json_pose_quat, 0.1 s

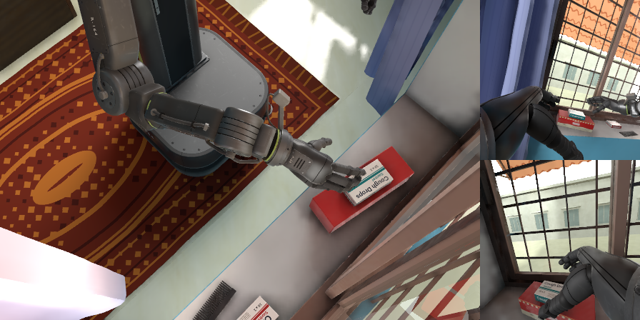R 647 -154 154, 28 74 -61, 96 -17 23, 75, tips 13 -4 105, 18 83 106, 4 83 106, -11 83 102, -23 80 90. L 435 73 200, 30 -84 -44, -94 -20 -27, 81, tips 13 10 103, 18 -89 104, 3 -89 105, -11 -90 102, -24 -88 86. Camera 759 -525 1004, -26 26 -93, 70 71 0
{"right": {"position": [0.647, -0.154, 0.154], "rotation": [0.195, -0.656, -0.612, -0.396], "gripper": 0.075, "thumb": [0.013, -0.004, 0.105], "index": [0.018, 0.083, 0.106], "middle": [0.004, 0.083, 0.106], "ring": [-0.011, 0.083, 0.102], "little": [-0.023, 0.080, 0.090]}, "left": {"position": [0.435, 0.073, 0.200], "rotation": [0.235, 0.612, -0.589, 0.473], "gripper": 0.081, "thumb": [0.013, 0.010, 0.103], "index": [0.018, -0.089, 0.104], "middle": [0.003, -0.089, 0.105], "ring": [-0.011, -0.090, 0.102], "little": [-0.024, -0.088, 0.086]}}

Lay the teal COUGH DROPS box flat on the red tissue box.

{"right": {"position": [0.601, -0.185, 0.172], "rotation": [0.176, -0.686, -0.577, -0.408], "gripper": 0.074, "little": [-0.023, 0.082, 0.089]}, "left": {"position": [0.436, 0.073, 0.200], "rotation": [0.234, 0.612, -0.588, 0.473]}}
